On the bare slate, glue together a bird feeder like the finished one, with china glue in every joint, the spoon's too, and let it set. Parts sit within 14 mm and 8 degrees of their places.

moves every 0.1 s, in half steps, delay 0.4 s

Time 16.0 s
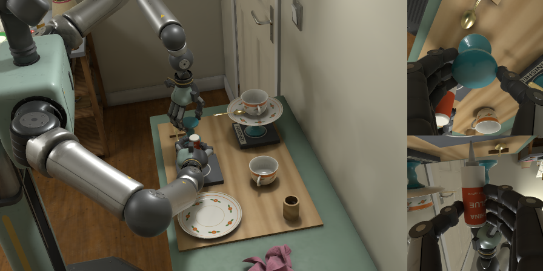C537 R475756574501526597400500501026t500477645i523519646m500521647r477521647e458694442 L470753604500600500577500564057t500538645i523469646m500462647r477469646e434653662

R499508493
R499508497
R498510499
R497510501
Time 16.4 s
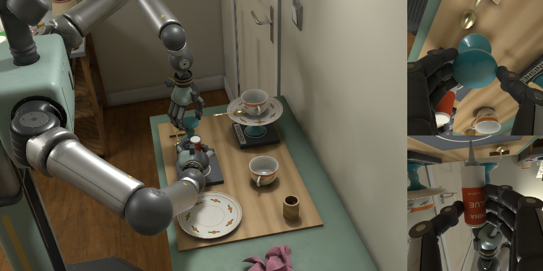C537 R476758573501526597400500501026t500477645i523519646m500521647r477521647e458693443 L470753604500600500577500564057t500538645i523469646m500462647r477469646e434653662

R497498501
hold
hold
hold
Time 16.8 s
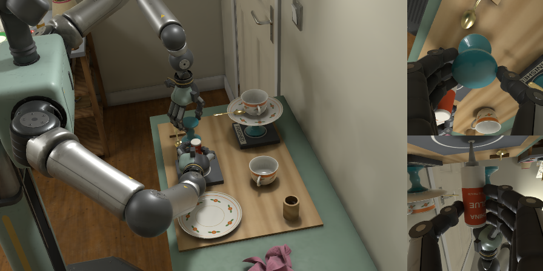C537 R476759572501526597400500501026t500477645i523519646m500521647r477521647e458695443 L470753604500600500577500564057t500538645i523469646m500462647r477469646e434653662

hold
R498498499
R499498497
R499498493
R500496487
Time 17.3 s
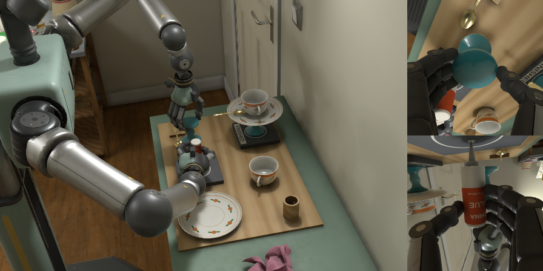C537 R476759573501526597400500501026t500477645i523519646m500521647r477521647e458695443 L470753604500600500577500564057t500538645i523469646m500462647r477469646e434653662

R501496485
R501498485
R501498485
R501496485e488504487 L499498497
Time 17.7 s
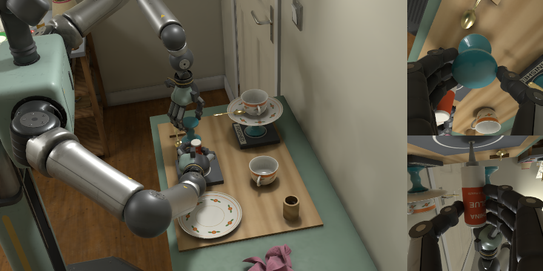C537 R476759571501526597400500501026t500477645i523519646m500521647r477521646e457694442 L471753604500600500577500564057t500538645i523469646m500462647r477469646e434653662

R501488485e486502484 L501498485
R499476479e481496479 L503498468
R503458459 L507500447
R508444437 L509502433
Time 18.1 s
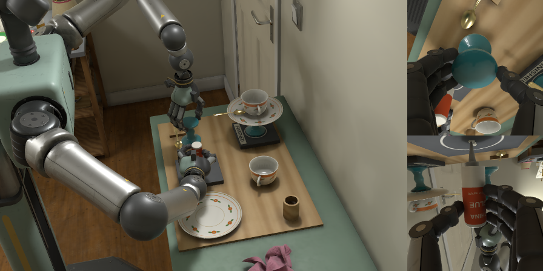C537 R477759568501526597400500501026t500477645i523519646m500521647r477521646e456694440 L470753604500600500577500564057t500538645i523469646m500462647r477469646e434653662

R512434423 L510506422
R511432420 L510508422
R510436420 L510510427
R510444427 L510510436
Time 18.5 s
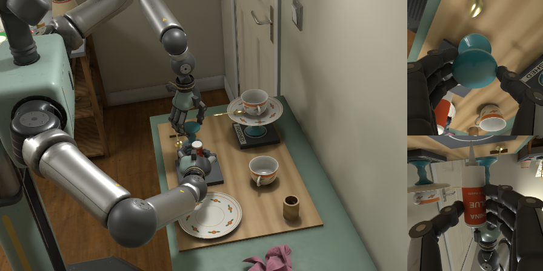C537 R478753561501526596400500502026t500477645i523519646m500521647r477521646e450692434 L472754595500600500577500564057t500538645i523469646m500462647r477469646e438653657

R508462445 L506508454e519506454
R504478466i500497500m500491497r500492498 L504506471e511502470
R500490487 L501502489
hold
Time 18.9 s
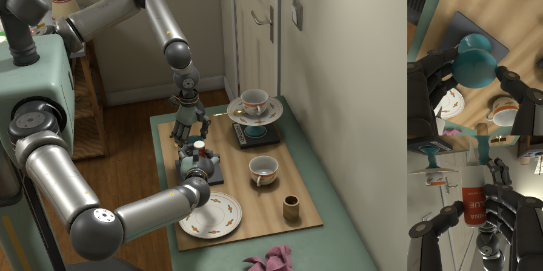C537 R481739543502526597400500502026t500477645i523519646m500521647r477521646e436684421 L475756579500600500577500564057t500538645i523469646m500462647r477469646e446655643

hold
L497496501
hold
hold
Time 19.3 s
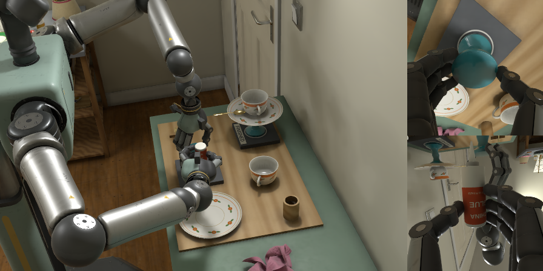C537 R482735536501526597400500501026t500477645i523519647m500521647r477521646e428682417 L476758573500600500577500564057t500538645i523469646m500462647r477469646e449656636

hold
L497496501
hold
hold
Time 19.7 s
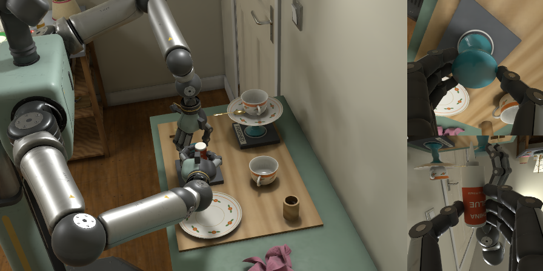C537 R482735536501526597400500501026t500477645i523519647m500521647r477521647e428682417 L476757573500600500577500564057t500538645i523469646m500462647r477469646e449656636

R496498500
L499500502
L498504504
L498506504
L498506504
L498506504
L496506503
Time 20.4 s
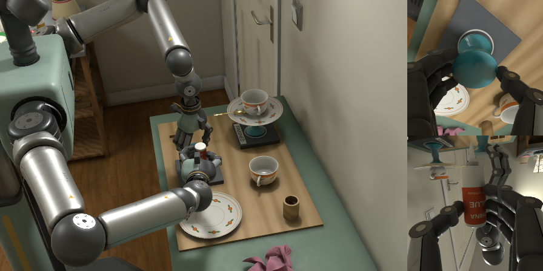C537 R482735536501526597400500501026t500477645i523519647m500521647r477521647e428682417 L476757573500600500577500564057t500538645i523469646m500462647r477469646e449656636

L497506501
L497498501
hold
hold
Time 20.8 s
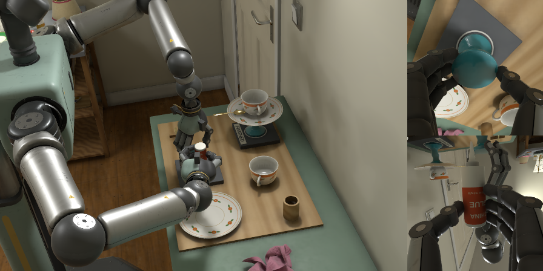C537 R482735536501526597400500501026t500477645i523519647m500521647r477521647e428682417 L476759573500600500577500564057t500538645i523469646m500462647r477469646e449657636

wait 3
R496498503 Lt500488498m500512498
R497498505 Lt500495500i500502500m500505500r500502500
R496498507 Lt500501500i500499500m500499500r500499500
R496498507
R497498505 Li500499500m500499500r500499500
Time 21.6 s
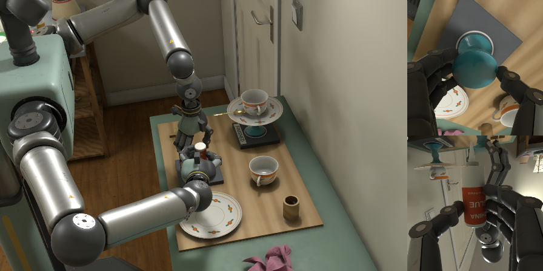C537 R482735536501526597400500501026t500477645i523519647m500521647r477521647e428682417 L476760573500600500577500564057t500538645i523469646m500463647r477469646e449657636

R497498505 L497496501t500501500i500499500m500499500r500499500
R497498505 L497480501t500502500i500498500m500498500r500498500
R496498507 L495460504t500506500i500492500m500495500r500493500
L479446519500502500500t500509500i500487501m500492500r500488501
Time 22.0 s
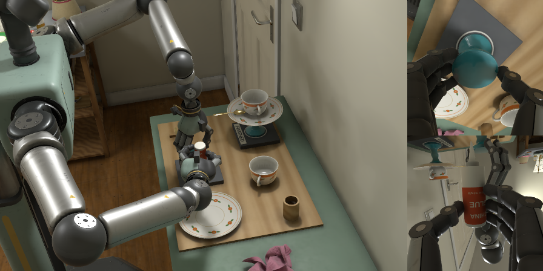C537 R482735537501526597400500501026t500477645i523519647m500521647r477521647e429682417 L476760573500600500577500564060t500539645i523469646m500462647r477468646e449657636

R495498509 L460442535500506500500t500507500r500488501
R494498526 L446454553500510500500t500504500m500496500r500492500
R489498548 L437468562500510500500i500497500m500499500
R488500572 L433476565500510500500e451466560
